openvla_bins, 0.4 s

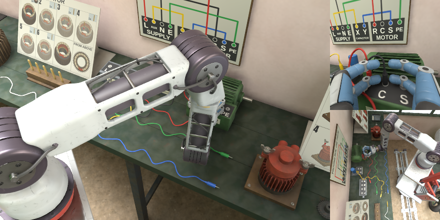R 155 -58 1164, 23 -75 63, 97 17 -16, 16, tips 18 -17 130, 18 15 130, -18 16 130, -18 -17 130. Base. Camera 965, -2 -65 -76

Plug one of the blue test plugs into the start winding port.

120 155 102 104 128 110 55 128 129 128 128 127 128 128 127 129 128 128 128 128 128 128
